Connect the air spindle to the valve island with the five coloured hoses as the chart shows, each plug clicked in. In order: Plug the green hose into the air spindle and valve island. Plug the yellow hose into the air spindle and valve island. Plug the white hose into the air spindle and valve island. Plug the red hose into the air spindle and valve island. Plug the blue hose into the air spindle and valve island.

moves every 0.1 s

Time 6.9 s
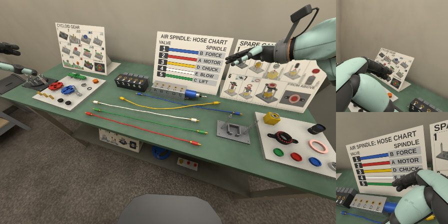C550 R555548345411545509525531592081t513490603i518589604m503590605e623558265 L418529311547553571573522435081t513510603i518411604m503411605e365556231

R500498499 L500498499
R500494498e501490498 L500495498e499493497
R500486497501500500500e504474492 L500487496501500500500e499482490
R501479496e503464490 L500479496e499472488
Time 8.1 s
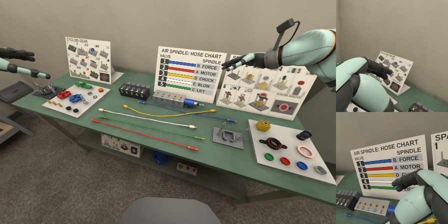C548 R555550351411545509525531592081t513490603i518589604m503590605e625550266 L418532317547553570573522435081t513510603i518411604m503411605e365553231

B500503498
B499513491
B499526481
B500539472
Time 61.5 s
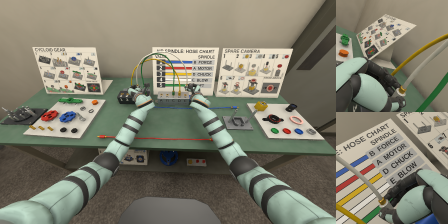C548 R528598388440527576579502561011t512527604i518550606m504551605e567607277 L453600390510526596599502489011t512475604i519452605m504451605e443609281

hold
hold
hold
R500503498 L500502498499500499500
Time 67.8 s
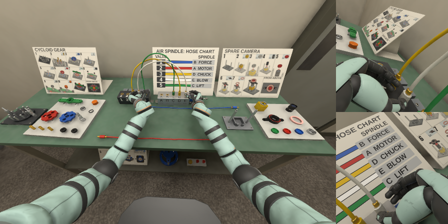C548 R532607382441530575579501562024t513521604i518558605m504558605e570612270 L453608384512531594599499488020t513477604i519445606m505443606e441614275

R512481474495495490500e529497495 L493481471493509509500i499500500
R508481474493493485500 L493481473490512513500
R506482474492492483500 L492482474488513516500
R505483473491491483500 L490483474488514516500e473501493
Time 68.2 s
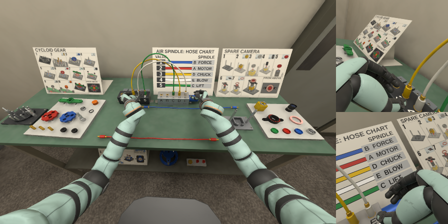C548 R536600371442548566572492569024t513521604i518558605m504558605e582611268 L450600372519547586595514471019t513476604i518445606m504445605e433618268

R505485472491491482500 L488484473488514515500e471499493
R506486471492491482500 L486485472488514516500e473498494
R507487471492492483500 L485487473488514516500e475496494
R507489471491492483500 L484490473487514516500e476495495
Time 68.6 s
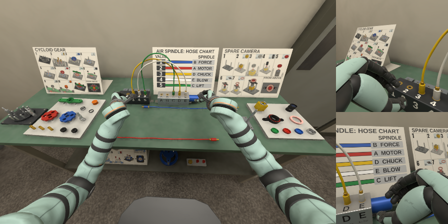C548 R539595358450570552559483579024t513521604i518558605m504558605e590607269 L444595359523567571581527448019t513476604i518445606m504445605e421617265

R508491471491492483500 L484491474487514515500e476493495
R509493471492492482500 L482493474487514515500e476493495
R509494471492492482500 L481494474487514516500e476492495
R510496471491492483500 L481496475488514516500
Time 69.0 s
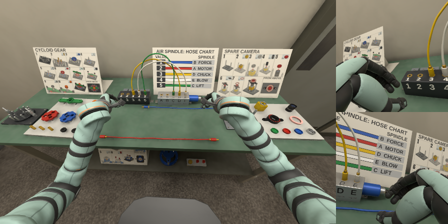C548 R543593345466586538544479587024t513521604i518558605m504558605e596603269 L437593347518583552561532427019t513476604i518445606m504445605e410614262

R510498471491492483500 L481498475487514516500
R510501471491492482500e511490502 L481500475487514515500
R510505472491492482500 L482504476487514515500
R509508474491492483500 L482508477487513516500
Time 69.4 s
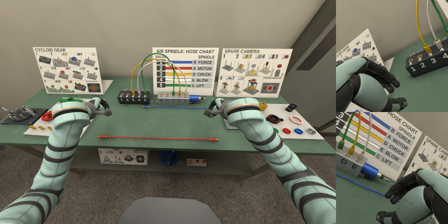C548 R548595332487596523528481594024t513521604i518558605m504558605e601600269 L429595336506594533535529411019t513476604i518445606m504445605e400610258

R508513475491492483500 L483513479488513516500
R508517477491492482500 L485516481488514515500
R507521480491492482500 L487520483487514515500
R506524484492493483500 L489523486487513515500
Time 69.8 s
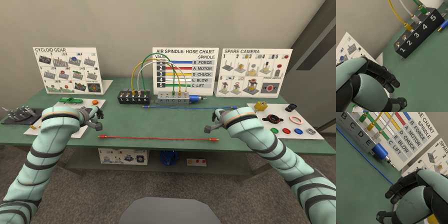C548 R552603322511599511512488599024t513521604i518558605m504558605e604599267 L421603327487598515510517402019t513476604i518445606m504445605e391606250

R504523488493494486500 L493523489490511512500
R503521491494495490500 L495521492493508509500
R502518493497498495500 L497519494496504505500
R502515495499499498500 L498515495
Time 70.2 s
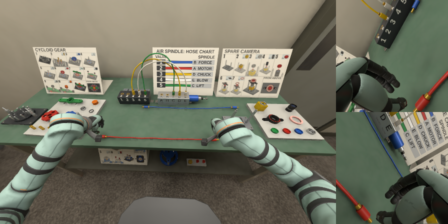C548 R554613318526597504503495600024t513521604i518558605m504558605e605600264 L418613323475597506496506400019t513476604i518445606m504445605e388605245

R501508497 L499508497
L500502499500500500500
R500499499
L500498499
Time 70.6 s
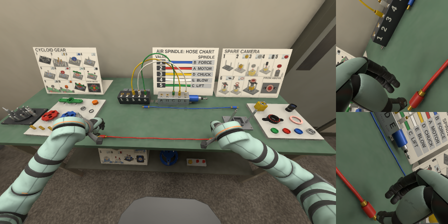C548 R554615317526596504503495600024t513521604i518558605m504558605e605601263 L418615323475597506495505400019t513476604i518445606m504445605e388605243

R501500500t500498500i500501500m500501500 L500499499t499503500i499497499m499497500
R501505500 L501505498t499504500i499496499m499496500
R500511501500501501500i500501500 L501511498500499500500
R500515501m500501500 L500514498i500498500
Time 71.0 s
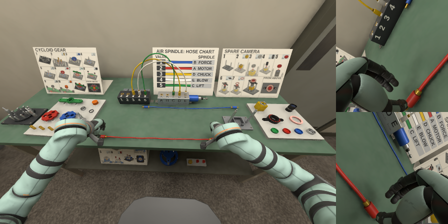C548 R555618318526597504503495600026t513520604i518558605m504558605e606601262 L418618323475597506496505400025t513480604i517442605m503441605e388606242

R500515500501500500500 L500515499500499500500
R500513499 L501513499
R501511499 L500510499
R501508499 L500507499
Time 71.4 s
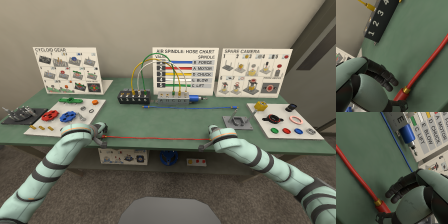C548 R555625318526596504503494600027t513520604i518559605m503559605e607602259 L418625323475597506497505400026t512480604i518441605m503441605e389608239

R500505499 L501505499
R500503499
hold
L500499499
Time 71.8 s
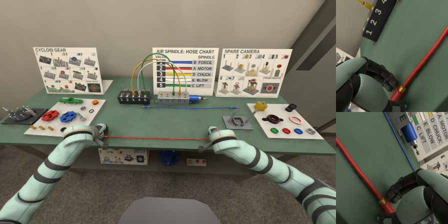C548 R555626318526596504503495600027t512520604i518559605m503559605e607602259 L418626323475597506497505400026t512480604i518441605m503441605e390608238

Rt501500501
Rt501501501i500498500m500497500 Lt500498500i500502500m500502500
Rt501504500i500495500m500495500 Lt500496500i500504500m500504500
Rt500505500m500495500 Lm500504500
Rt500505500i500495500m500495500 Lt500496500i500504500m500504500
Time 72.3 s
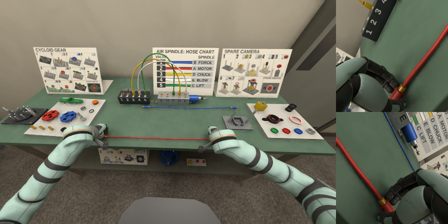C548 R555626318526596504503495600020t512522605i518554605m504554605e607602259 L418626323475597506497505400020t512477604i518445605m503444605e390608239

Rt501505500i500495500m500495500 Li500504500m500504500
Rt501505500i500495500m500495500 Lt501497500i500504500m500504500
Rt501506500i500495500m500495500 Lt501497500i500504500m500505500
Rt501502500i500495500m500497500 Lt501497500i500504500m500505500
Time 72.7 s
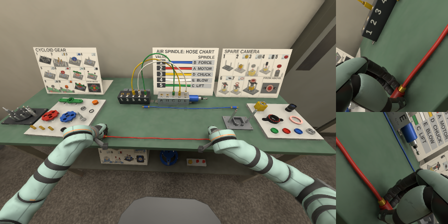C548 R555626318526596504503494600013t511524605i518550606m503550606e607602259 L418626323475597506497505400013t512475604i518449605m503449605e390608238

Rt502505499i500497499m500499499 Lt500501500i500501500m501500500
Rt502513496i499493497m500497498 Lt501493498i500504499m501501499
Rt503520493i499489495m500495497 Lt502486496i500507497m500503498
Rt503521492i499489495m500494497 Lt502481494i499511496m500506498
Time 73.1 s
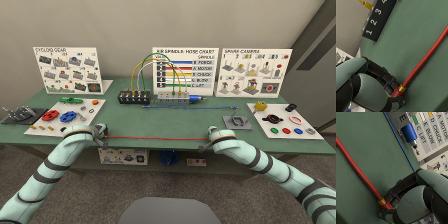C548 R555626318526596505503494600011t511526604i518549605m503550605e607602259 L418626323475597506497505400011t513473604i518450605m503449605e390608238

Rt503520493i499488495m500493497 Lt502483494m500506497
Lt502483494i499512495m500507497
hold
Lt501489496i500508497m500504498
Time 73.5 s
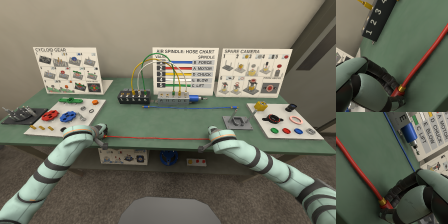C548 R555626318526596505503494600010t511527604i517549605m503549605e607602259 L418626323475597506497505400010t513473604i517450605m503450605e390608238

Lm501504499
R501499499
R501497499499500504500 L500496500499500497500
R502494500497501508500 L499493501497500493500
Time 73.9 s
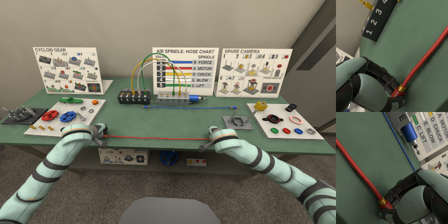C548 R555626318522598503504496600010t512526604i517549605m503549605e608602258 L418626323478597504497504400011t513473604i517450605m504450605e389608238

R502491502496501511500t502514496i500491497m501495498 L499491502496499490500
R501490504496501513500 L499490503495499487500
R500489505496501515500 L500489505494499485500
R499489507495501516500 L501489507494498484500
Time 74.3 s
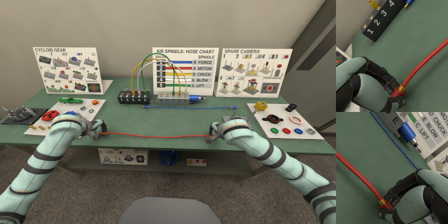C548 R554623320504600497505503600011t512526605i518549605m503549605e611599258 L418622324495600497498497400011t513473604i517450605m504450605e388606242

R498490509495503517500 L501490509495497484500
R496491511497504517500 L500491511496497484500
R493491512500505516500 L500491512498496483500
R491490512502506516500 L499490512501494483500
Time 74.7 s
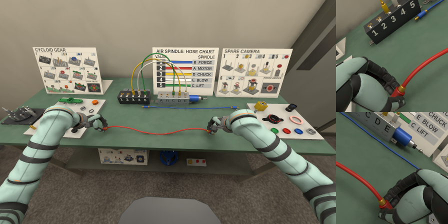C548 R551618325476597493510510599011t512526605i518549605m503549605e611598257 L419618330524597491503491400011t513473604i517450605m504450605e387604246

R488490512504506516500 L498490511503493484500e509508503
R485490512505507516500 L498490511504493485500
R483489513506508515500t501516495i499490496m500494498 L497489513505493485500
R480488517507508514500t501518494i499488496 L497488517505492485500
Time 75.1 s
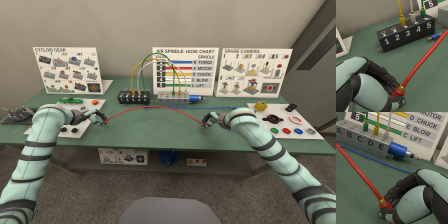C548 R543614332454589504519506598011t511526605i517549605m503549605e606603257 L418614336547588501512495401011t513473604i517450605m504450605e391607247

R477487524507509514500t502520493i499487495m500493497 L497487524506491487500
R476485531507510513500 L497486531506490488500t501486496i500509497m500505498
R474485535507511511500 L498485534506489488500t501485495i500510496m500506497e518505523
R473484536508511511500m501493497 L500484534507488489500t502483494i500511496m500507497
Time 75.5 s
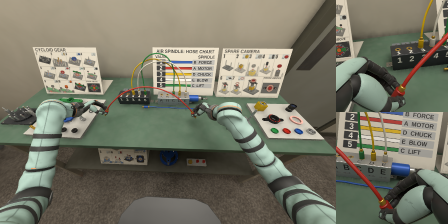C548 R531607347440577520533501594010t511526605i517549605m503549605e595608264 L418608351562577516526499404010t513473604i518450605m504450605e396609254

R471483534508512511500 L502483533507488489500
R469482531507512511500 L505483531506488489500
R466482529506513511500 L507482529505487490500
R465483528506513511500 L509483527505487490500
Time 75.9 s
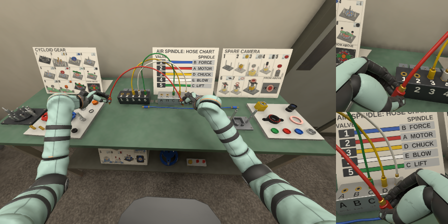C548 R517600362433564538550500587010t511526605i517549605m503549605e577609272 L420600365569564534544501410010t513473604i518450605m504450605e403609264

R465485528505513510500e464490520 L512485527505487490500
R465488528505514510500e475481525 L515488526505486490500
R466491526506514510500e479477525 L518491524505486490500
R468494524506514510500e473479521 L519493523505486490500
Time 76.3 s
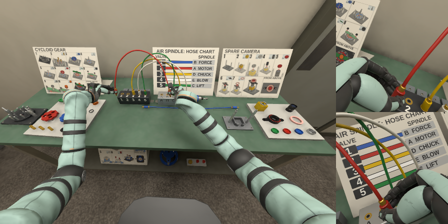C548 R501596375434550556566504575010t511526605i517549605m503549605e564602282 L426596378570549552561498421010t513473604i518450605m504450605e414611271

R471495525507514510500e465482515 L520495523507486490500
R474497525509513509500 L520497524509487491500
R481503522510510507500 L517503521510490493500
R490509517511507505500 L512509517510493495500
